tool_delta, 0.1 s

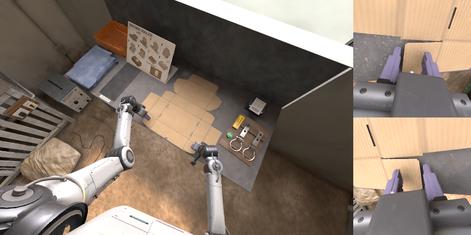R 126 904 134, -19 95 24, 82 29 -50, 40. L -218 904 356, 30 95 -8, 79 -29 -55, 40. Base. Camera 1729, 0 93 36, 100 0 0

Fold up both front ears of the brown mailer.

R500501501502501500500 L500499501498501500500 B500500500
